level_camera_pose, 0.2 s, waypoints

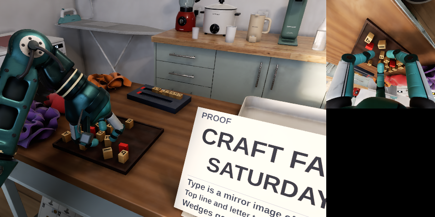R -140 326 471, 10 92 37, -95 -2 31, 33, tips 0 -25 152, 22 12 152, -21 12 152. Base. Camera 406, 1 47 88, 100 -2 0
R465581368510592537405498531033t500500500i500500500m500500500 B500500500

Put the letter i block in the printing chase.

R465582368510592537405498531033
